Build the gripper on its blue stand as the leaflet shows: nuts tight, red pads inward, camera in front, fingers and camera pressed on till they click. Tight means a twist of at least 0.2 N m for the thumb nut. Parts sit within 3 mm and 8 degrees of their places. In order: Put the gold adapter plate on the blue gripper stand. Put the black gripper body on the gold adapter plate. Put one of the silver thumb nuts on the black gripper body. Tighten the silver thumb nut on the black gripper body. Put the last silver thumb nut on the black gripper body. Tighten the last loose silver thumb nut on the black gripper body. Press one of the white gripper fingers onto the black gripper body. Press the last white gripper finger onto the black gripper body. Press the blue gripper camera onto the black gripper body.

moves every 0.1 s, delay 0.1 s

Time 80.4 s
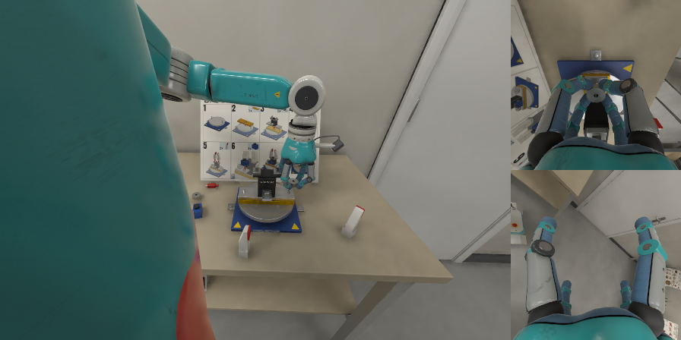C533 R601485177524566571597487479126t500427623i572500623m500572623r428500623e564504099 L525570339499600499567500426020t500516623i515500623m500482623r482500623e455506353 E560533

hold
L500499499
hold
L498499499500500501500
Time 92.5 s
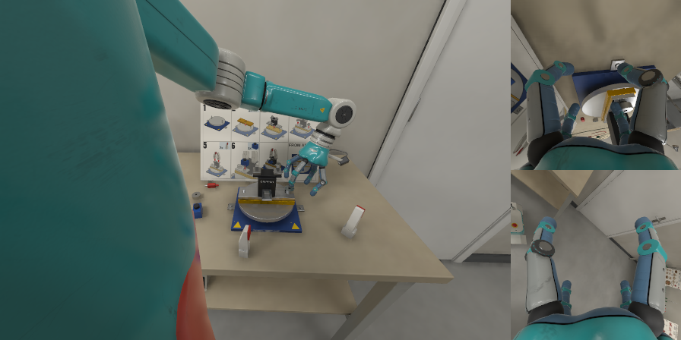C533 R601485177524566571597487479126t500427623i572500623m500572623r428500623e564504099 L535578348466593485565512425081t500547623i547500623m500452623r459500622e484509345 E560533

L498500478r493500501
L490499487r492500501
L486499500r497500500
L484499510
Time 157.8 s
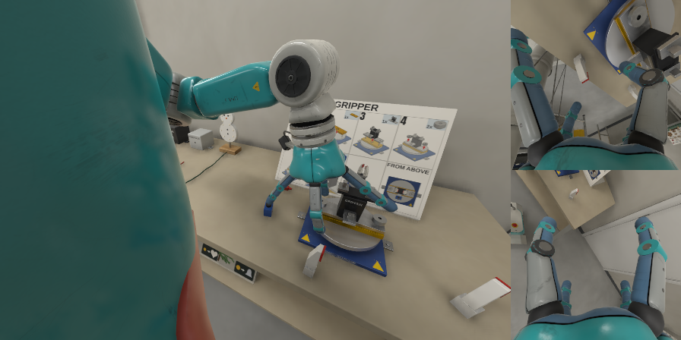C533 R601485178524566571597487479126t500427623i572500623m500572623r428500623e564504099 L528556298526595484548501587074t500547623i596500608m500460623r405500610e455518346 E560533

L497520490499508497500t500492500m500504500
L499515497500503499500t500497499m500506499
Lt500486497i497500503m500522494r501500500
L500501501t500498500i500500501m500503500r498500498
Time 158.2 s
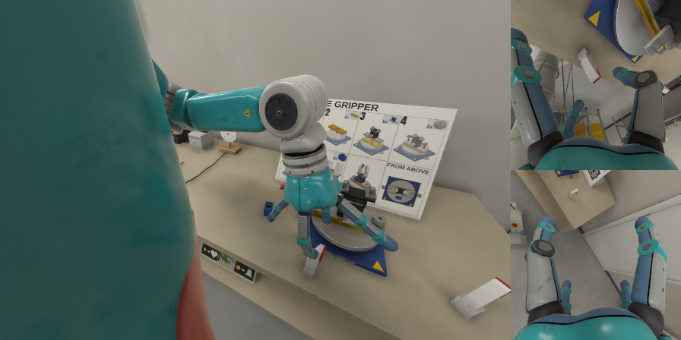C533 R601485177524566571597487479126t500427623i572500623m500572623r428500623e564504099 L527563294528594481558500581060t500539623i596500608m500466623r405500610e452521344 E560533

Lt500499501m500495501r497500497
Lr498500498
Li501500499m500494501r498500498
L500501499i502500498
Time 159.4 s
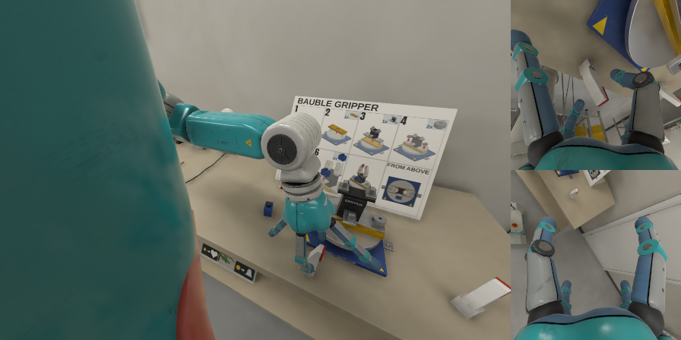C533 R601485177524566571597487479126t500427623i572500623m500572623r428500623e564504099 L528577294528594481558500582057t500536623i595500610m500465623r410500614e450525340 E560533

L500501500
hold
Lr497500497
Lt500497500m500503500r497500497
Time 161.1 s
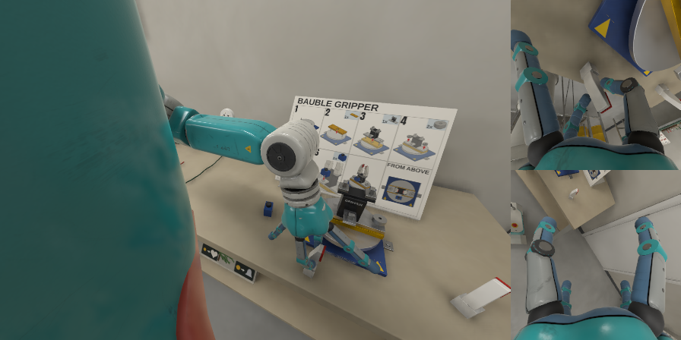C533 R601485178524566571597487479126t500427623i572500623m500572623r428500623e564504099 L528577295528594481558500582021t500516623i594500610m500482623r407500611e450525340 E560533

Lt500495500i502500498m500506500
Lt500495500m500504500
Lt500490494i501500499m500515491r498500498
Lt500479484i499500501m500531476r501500500
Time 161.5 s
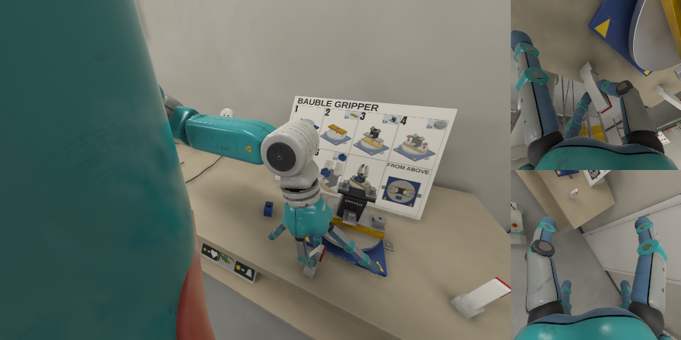C533 R601485178524566571597487479126t500427623i572500623m500572623r428500623e564504099 L528577295528594481558500582014t500513624i594500611m500485624r407500611e450525340 E560533

Lt500470474i496500503m500541459r503500502
Li495500504m500539461r504500503
Lt500471476i495500504m500539462r503500502
Lt500472477i494500504r502500501
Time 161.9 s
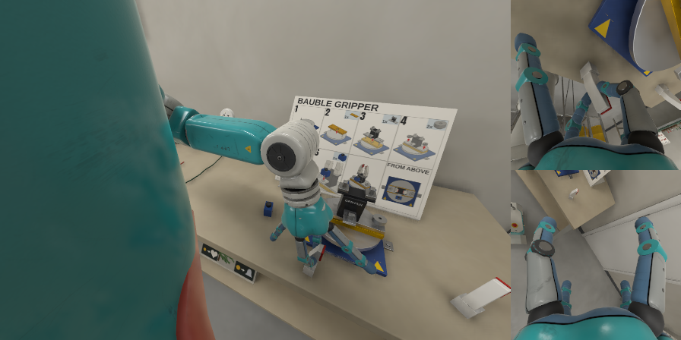C533 R601485178524566571597487479126t500427623i572500623m500572623r428500623e564504099 L528577295528594481558500582011t500511622i590500614m500487622r413500616e450525340 E560533

Li496500503
hold
Li497500502r498500498
Li499500501
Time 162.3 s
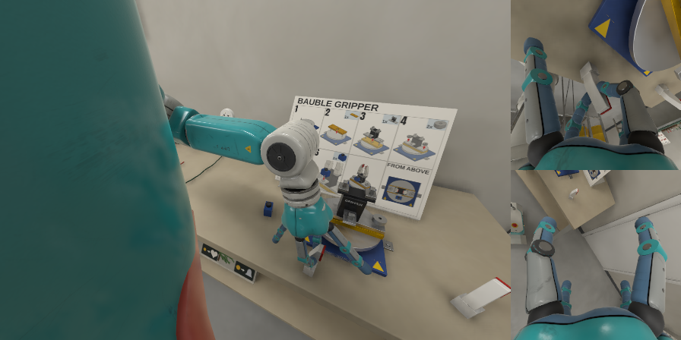C533 R601485178524566571597487479126t500427623i572500623m500572623r428500623e564504099 L528577294528594481558500582011t500511622i585500617m500487622r419500620e450525340 E560533

hold
hold
L499491500e502495504
L500481500e503492507
L503470504501499500500e508489510
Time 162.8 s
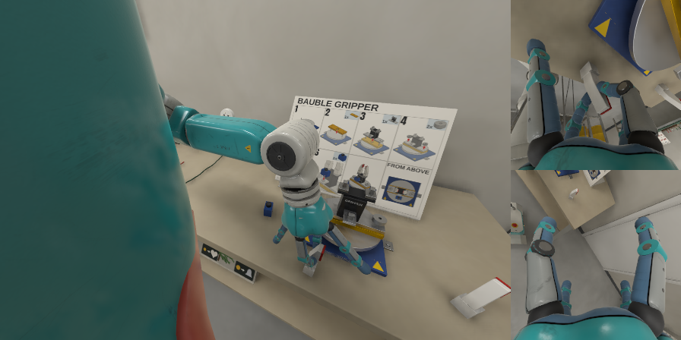C533 R601485177524566571597487479126t500427623i572500623m500572623r428500623e564504099 L528575295528594481558500582011t500511622i584500618m500487622r419500620e451524341 E560533

L508461509503498500500
L516455519507496500500
L523452529510495500500
L527452534507495500500
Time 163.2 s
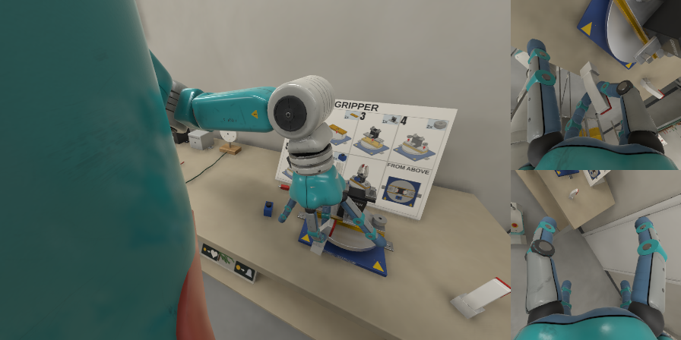C533 R601485178524566571597487479126t500427623i572500623m500572623r428500623e564504099 L533558301529595489554493584011t500511622i584500618m500487622r419500620e460517347 E560533

L527452535500495500500
L525454533494497500500
L521459529491498500500
L518472525492499500500
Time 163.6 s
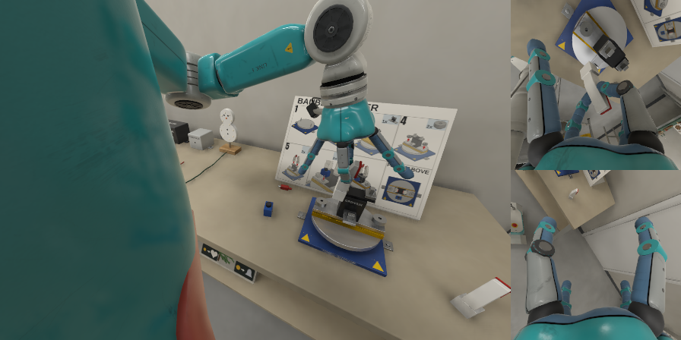C533 R601485177524566571597487479126t500427623i572500623m500572623r428500623e564504099 L544539315529595489549495587011t500511622i584500618m500487622r419500620e467506352 E560533

L514486520495499500500
L509502512
L503512505
L500512501
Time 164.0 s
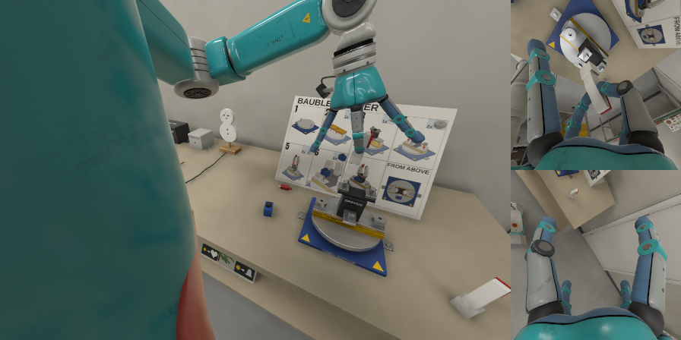C533 R601485178524566571597487479126t500427623i572500623m500572623r428500623e564504099 L550536322529594483548501588011t500511622i584500618m500487622r419500620e468505352 E560533

hold
L499500499
hold
hold
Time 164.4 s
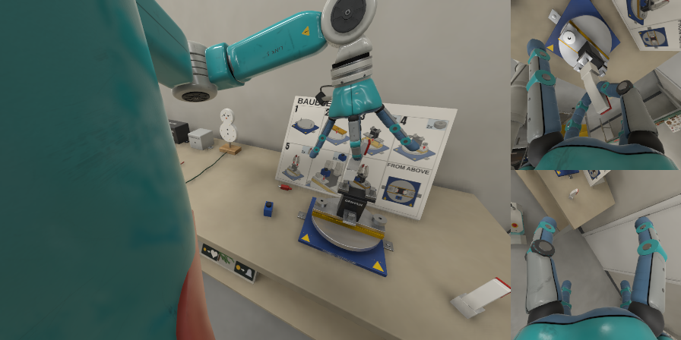C533 R601485178524566571597487479126t500427623i572500623m500572623r428500623e564504099 L550538322529594483548501588011t500511622i584500618m500487622r419500620e468506352 E560533

hold
L499500501
L499501502499500501500
L499503502
L500504500
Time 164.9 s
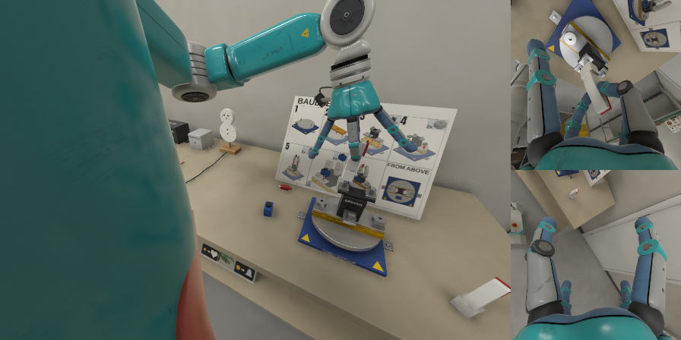C533 R601485178524566571597487479126t500427623i572500623m500572623r428500623e564504099 L550539323528594482548502588011t500511622i584500618m500487622r419500620e467506352 E560533

hold
hold
L499499500
hold
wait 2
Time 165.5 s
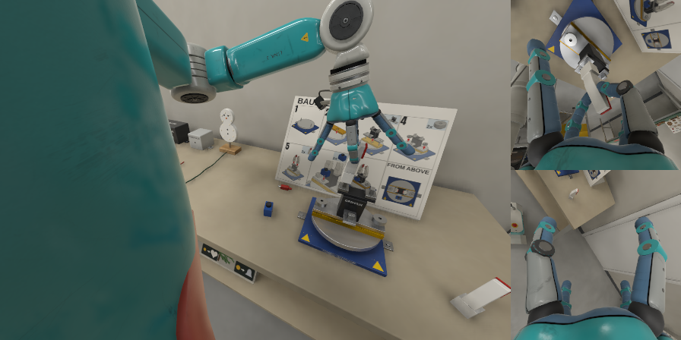C533 R601485178524566571597487479126t500427623i572500623m500572623r428500623e564504099 L550540323528594483548502588011t500511622i584500618m500487622r419500620e467506352 E560533

L500499500t500472478m500540461
L500500500
L500501499
L500503499
L500504499
L499504500
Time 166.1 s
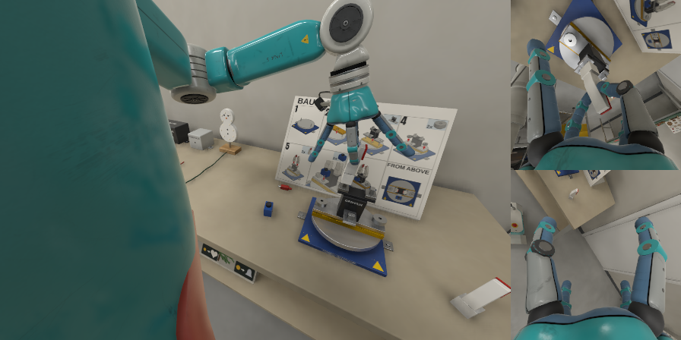C533 R601485178524566571597487479126t500427623i572500623m500572623r428500623e564504099 L550541323528594482548502588011t500511622i584500618m500487622r419500620e467507351 E560533

L499504500
L499504500
L500504500
L500504500
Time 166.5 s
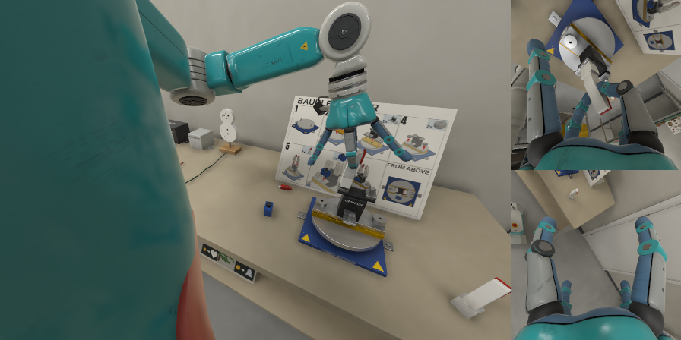C533 R601485178524566571597487479126t500427623i572500623m500572623r428500623e564504099 L550544323528594482548502588011t500511622i584500618m500487622r419500620e467508351 E560533

L499504499
L499505500
L500506500
L500508499
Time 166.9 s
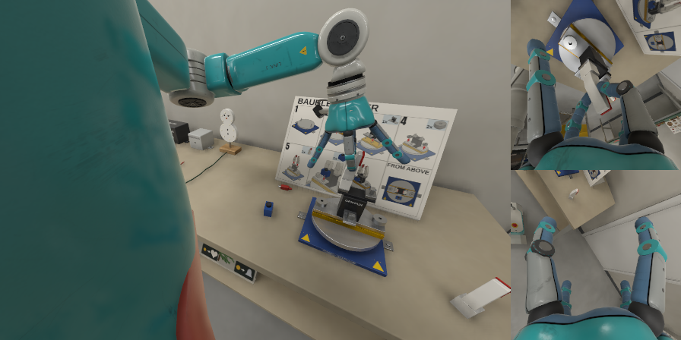C533 R601485177524566571597487479126t500427623i572500623m500572623r428500623e564504099 L550545323529594483548502588011t500511622i584500618m500487622r419500620e467509351 E560533

L500509500
hold
L501499501500500500500t500472477m500539463
L500499500500500501500
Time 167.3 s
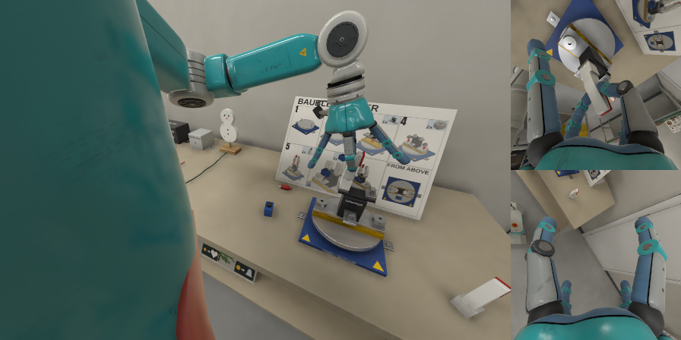C533 R601485177524566571597487479126t500427623i572500623m500572623r428500623e564504100 L550545323529594483548501588011t500511622i584500618m500487622r419500620e466509351 E560533

hold
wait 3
L500499499
L500498499
hold
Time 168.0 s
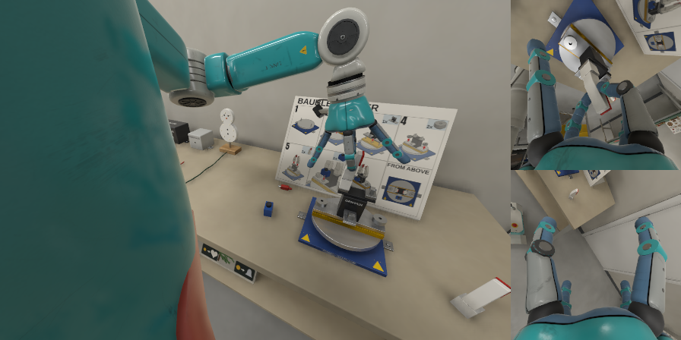C533 R601485178524566571597487479126t500427623i572500623m500572623r428500623e564504099 L550544323528594483548502588011t500511622i584500618m500487622r419500620e466508351 E560533

L500498499
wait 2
Lt500484490m500524484r498500499
Lt500501500m500501500r499500500
Lt500501500m500499500
Lt500502500m500498500
Lt500503499m500497499r501500500
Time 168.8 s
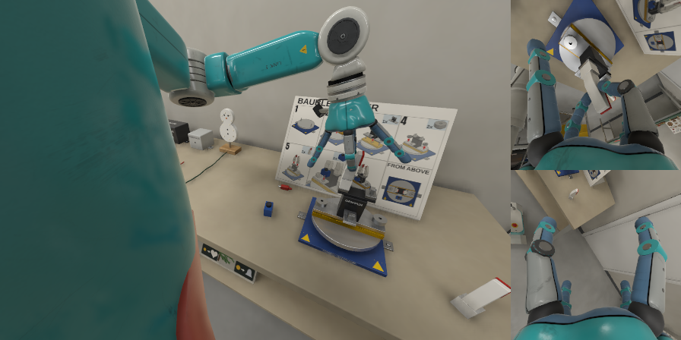C533 R601485178524566571597487479126t500427623i572500623m500572623r428500623e564504099 L550544323528594483548502588015t500514622i584500618m500485623r419500620e466508351 E560533

Lt500508500i503500498m500493500r496500497
Lt500517500i505500496m500484500r490500493
Lt500518501i509500493m500482501r489500492
Lr490500492
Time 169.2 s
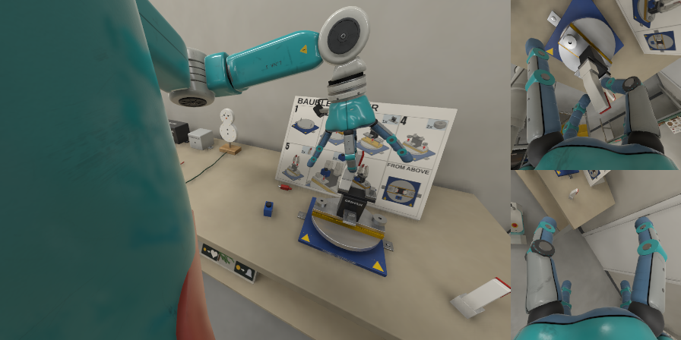C533 R601485177524566571597487479126t500427623i572500623m500572623r428500623e564504099 L550544323528594483548502588038t500526622i586500617m500474623r413500616e466508351 E560533

Lm500493500r493500494
Lt500502500i504500497
Lt500501500i503500497
Li503500497
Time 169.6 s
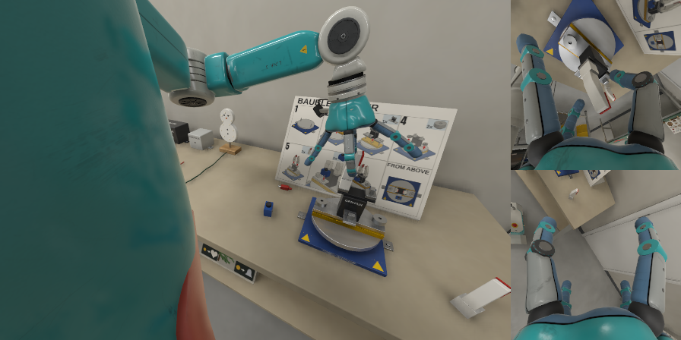C533 R601485178524566571597487479126t500427623i572500623m500572623r428500623e564504099 L550544323528594483548502588057t500535623i591500613m500465623r405500609e466508351 E560533

Li503500497
Li503500497r499500500
hold
L499493500
L499483500
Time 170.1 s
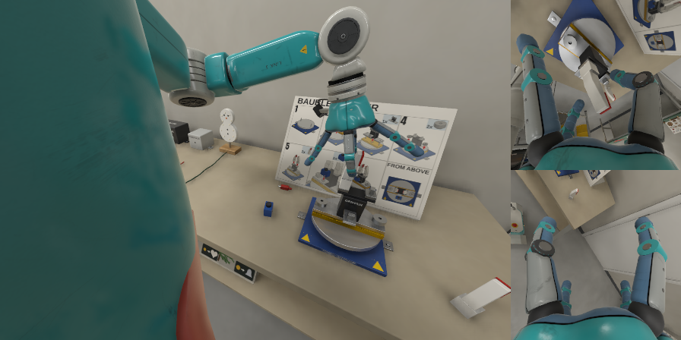C533 R601485178524566571597487479126t500427623i572500623m500572623r428500623e564504099 L550544323528594483548502588057t500535623i590500614m500464623r404500608e467508351 E560533

L500473499501502500500
L501465498502504500500
L505468494506508498500
L512482486510513497500
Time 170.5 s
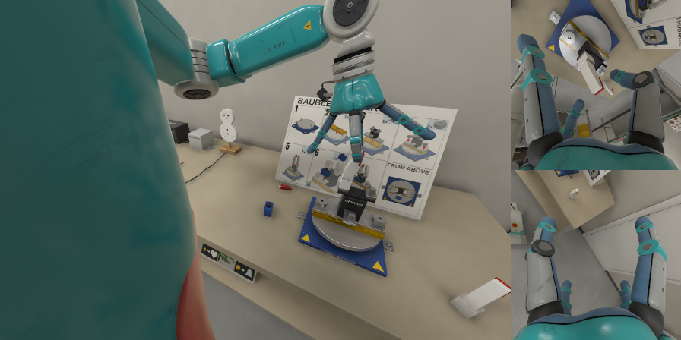C533 R601485178524566571597487479126t500427623i572500623m500572623r428500623e564504099 L550532322528595484552499586057t500535623i590500614m500464623r404500609e471502353 E560533

L518498479515519497500
L521508476519525497500
L521513475521529497500
L521515475521532497500
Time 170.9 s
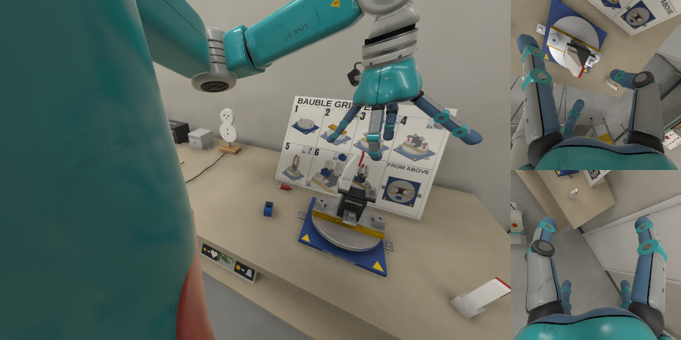C533 R601485178524566571597487479126t500427623i572500623m500572623r428500623e564504099 L559534313530595499579476557057t500535623i590500614m500464623r404500609e484500350 E560533

L520515476519534498500
L520515477517536499500
L520514478515536500500
L520514478513537501500
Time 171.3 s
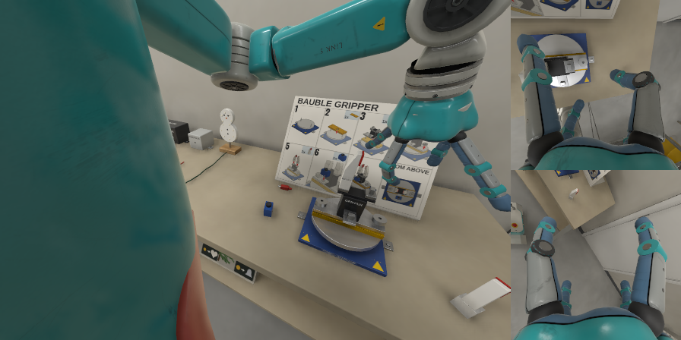C533 R601485177524566571597487479126t500427623i572500623m500572623r428500623e564504099 L567540304533594507594466510057t500535623i590500614m500464623r404500609e495499345 E560533

L521513476512538501500
L521512476511538501500
L521511476512538501500
L522511475512538501500
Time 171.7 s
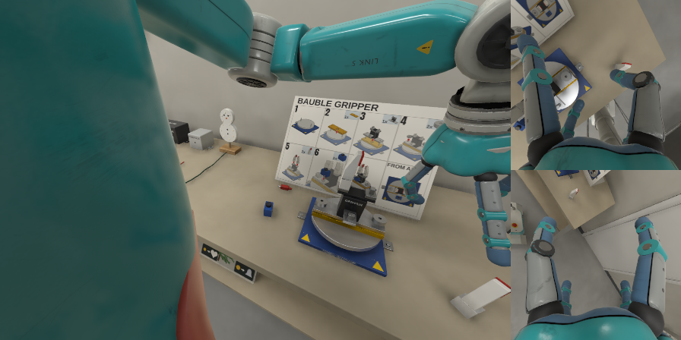C533 R601485178524566571597487479126t500427623i572500623m500572623r428500623e564504099 L576546294535594504583471452057t500535623i590500614m500464623r404500609e505496339 E560533

L523513474513536502500
L524515473515535502500
L522519475515533502500
L518524480514528502500
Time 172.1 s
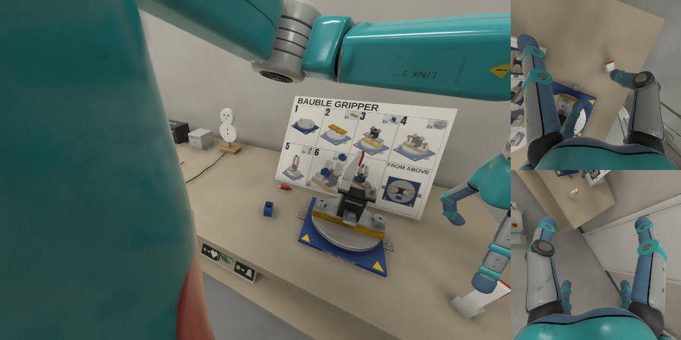C533 R601485178524566571597487479126t500427623i572500623m500572623r428500623e564504099 L586552283534594505546487412057t500535623i590500614m500464623r404500609e517494328 E560533

L511525487510520502500
L505523493506511501500
L501516498502504500500
L499507500
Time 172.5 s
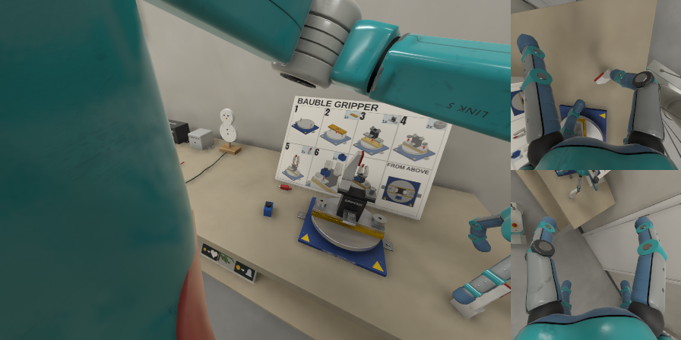C533 R601485177524566571597487479126t500427623i572500623m500572623r428500623e564504099 L591563278533594508523500403057t500535623i590500614m500464623r404500609e520496321 E560533

hold
hold
hold
L501502499t500496500i506500495m500504500
L501506498500498500500m500505500
